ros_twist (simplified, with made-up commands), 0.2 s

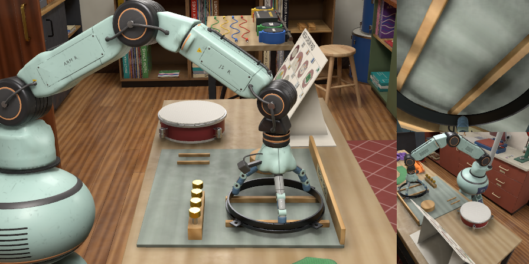R -183 -616 886, 0 0 -100, 100 8 0, 142, tips 0 -99 135, 84 48 136, -84 49 136. Base. Camera -1341 -509 1538, 92 5 -38, 4 -100 -3

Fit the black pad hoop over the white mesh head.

twist: {linear: {x: 0.000, y: 0.000, z: 0.013}, angular: {x: 0.00, y: 0.00, z: 0.00}}
gripper: {position: 0.142}
thumb: {thumb_x: 0.000, thumb_y: -0.021, thumb_z: -0.014}
index: {index_x: 0.030, index_y: 0.020, index_z: -0.025}
middle: {middle_x: -0.026, middle_y: 0.015, middle_z: -0.021}
cmd_vel: {linear: {x: 0.000, y: 0.000}, angular: {z: 0.00}}
